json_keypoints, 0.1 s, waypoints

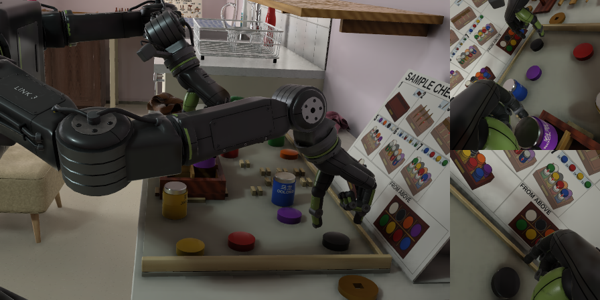R 653 -304 841, 0 0 -100, 99 17 0, 40, tips 15 9 124, 15 84 126, 6 44 74, -10 41 66, -21 40 59. L 445 -86 906, 0 0 -100, -87 50 0, 25, tips 15 -18 124, 15 -72 125, 7 -45 63, -10 -42 56, -22 -41 51. Base. Camera 347 -1031 1208, 14 94 -32, 99 -12 6
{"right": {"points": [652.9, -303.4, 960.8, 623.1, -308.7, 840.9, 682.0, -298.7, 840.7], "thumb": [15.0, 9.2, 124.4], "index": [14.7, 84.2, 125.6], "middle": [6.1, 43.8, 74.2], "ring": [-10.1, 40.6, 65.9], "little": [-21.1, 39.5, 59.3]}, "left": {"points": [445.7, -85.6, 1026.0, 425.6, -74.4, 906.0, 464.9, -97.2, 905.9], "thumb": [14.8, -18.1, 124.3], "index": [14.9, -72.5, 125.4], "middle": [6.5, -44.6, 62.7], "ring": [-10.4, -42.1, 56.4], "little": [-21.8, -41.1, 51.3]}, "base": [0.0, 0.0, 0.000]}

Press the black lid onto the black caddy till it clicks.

{"right": {"points": [652.8, -302.1, 960.9, 623.1, -307.9, 841.1, 681.7, -297.6, 840.8], "thumb": [15.0, 9.3, 124.4], "index": [14.7, 84.3, 125.6], "middle": [6.1, 44.0, 73.3], "ring": [-10.2, 40.6, 66.1], "little": [-20.8, 39.6, 59.3]}, "left": {"points": [445.8, -85.6, 1027.0, 432.3, -77.4, 907.0, 458.6, -93.0, 906.9], "thumb": [16.0, -30.7, 122.4], "index": [16.0, -61.3, 123.3], "middle": [6.6, -44.7, 62.6], "ring": [-9.7, -41.1, 57.3], "little": [-21.0, -40.2, 52.0]}, "base": [0.1, -0.5, 0.001]}
